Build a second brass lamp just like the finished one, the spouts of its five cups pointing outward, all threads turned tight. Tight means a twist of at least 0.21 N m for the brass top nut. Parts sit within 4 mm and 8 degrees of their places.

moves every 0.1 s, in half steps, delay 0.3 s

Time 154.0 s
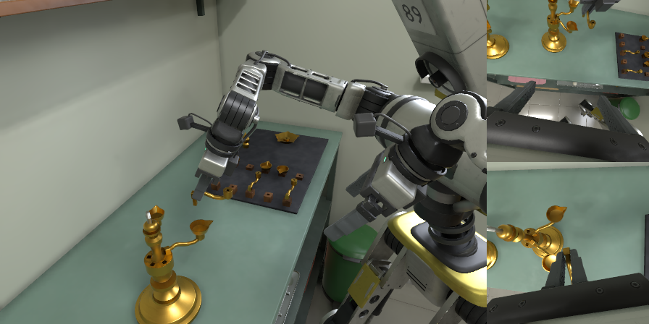C531 R469606392457590506516501599011e507559463 L534586353450582528549500587110e582552269

R483534407498544500500
R478536433498536500500
R470536464498524500500
R467532492498512500500
R470528513500504500500
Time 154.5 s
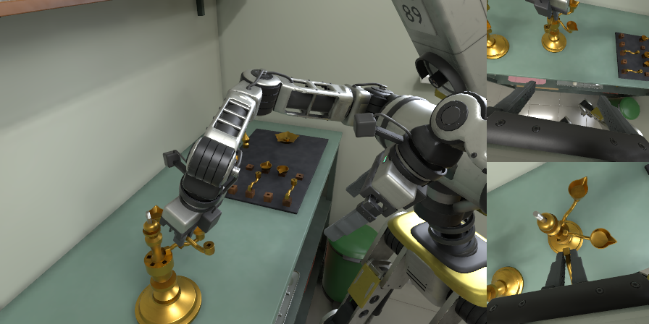C531 R464612364466591523558501581011e503559423 L534586353450582528549500587110e582552269

R478520518
R486510512
R493502505
R498500502
hold
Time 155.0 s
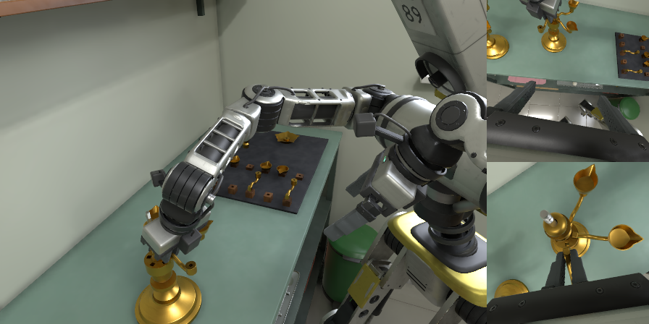C531 R457619364468591526565501576011e504565415 L534586353450582528550500587110e582552269

R500500500500502500500
hold
hold
R496500504
R493500505
R491502507
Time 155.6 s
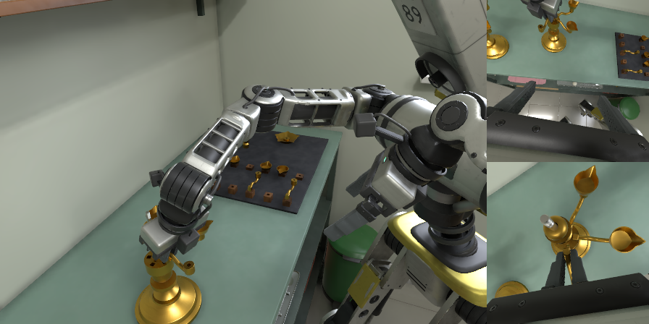C531 R456619364468591527566501576011e504565415 L534586353450582528550500587110e583552269

R493502505
R496504504500500502500
R500506502
R500508500
R500510500
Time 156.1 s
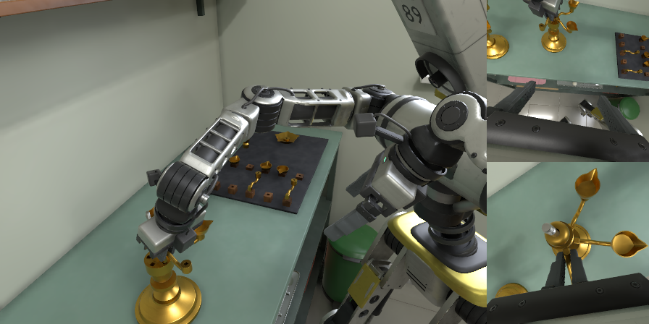C531 R455620365468591526566501576011e504566416 L534586353450582528550500587110e583552269

R500516500
R500520500
R500518500
R500512500
R500506500
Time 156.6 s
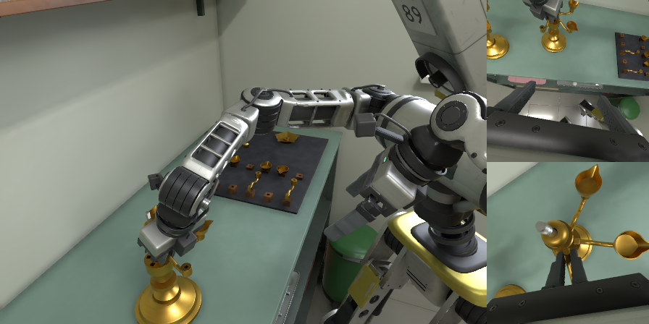C531 R455622366467591527566502576011e503567416 L534586353450582528550500587110e583552269

hold
hold
R502500500500494500500
R504500502500486500500
R504500504498476498500
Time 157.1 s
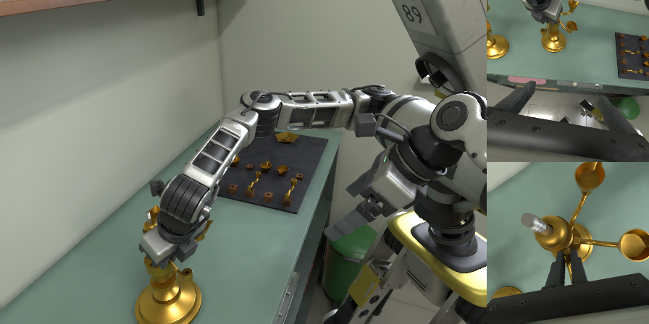C531 R455625366467591526565502576011e503569416 L534586353450582528550500587110e583552269

R503500508500466498500
R505500511500456500500
R504500515500448500500
R502500516500444498500
R502500516502442500500
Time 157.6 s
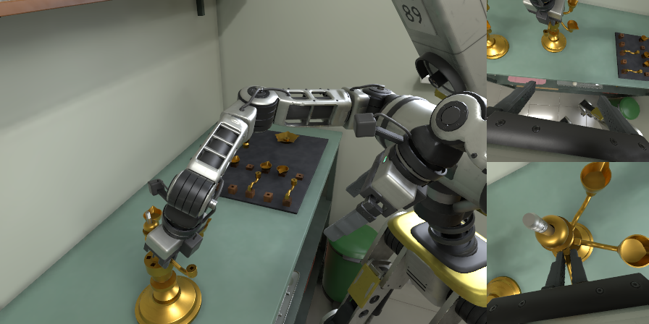C531 R455625366462591518548502588011e501567425 L534586353450582528550500587110e583552269

R500500516502442500500
R498500516502442500500
R496500516502442500500
R494500515500442500500
R492500515500442500500
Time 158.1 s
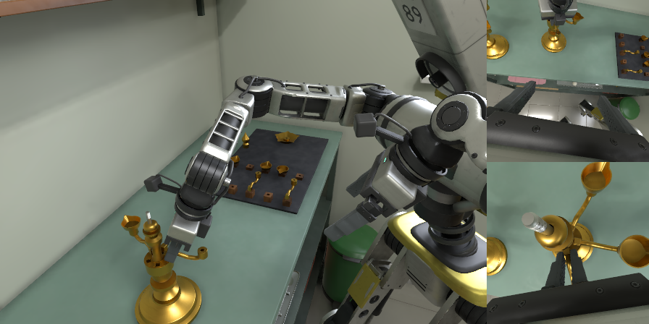C531 R456625370458591499501502600011e500567439 L534586353450582528550500587110e583552269

R490500513500440500500e507502541
R488500513502440502500e506506533
R489500511500442502500
R487500511500442502500
R485500508500442500500
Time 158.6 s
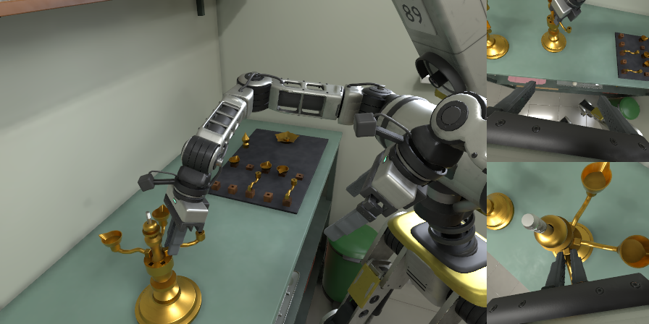C531 R455625373466591477449502586011e502569453 L534586353450582528550500587110e583552269

R485500506500442500500
R485500506500442502500
R483500504500442502500
R484500502500442502500
R484500500500442502500
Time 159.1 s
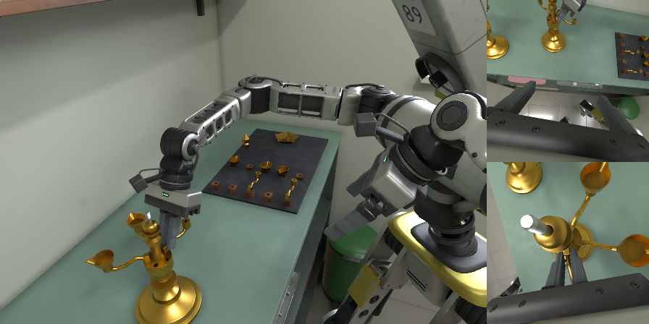C531 R452625376485591461409503541011e502574456 L534586353450582528550500587110e583552269

R484500498500444502500
R486500496500452502500
R488500497500462502500
R492500497500472502500
R494500497500482502500
